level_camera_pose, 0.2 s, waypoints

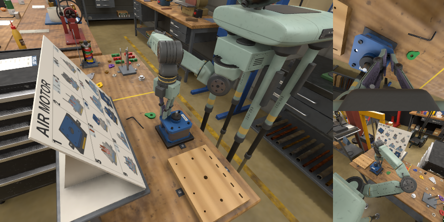R 23 444 524, 0 100 0, -80 0 60, 9. Base. Camera 524, 4 64 77, 100 -7 0
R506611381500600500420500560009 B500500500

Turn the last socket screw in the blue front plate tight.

R506611380500600500457500590006
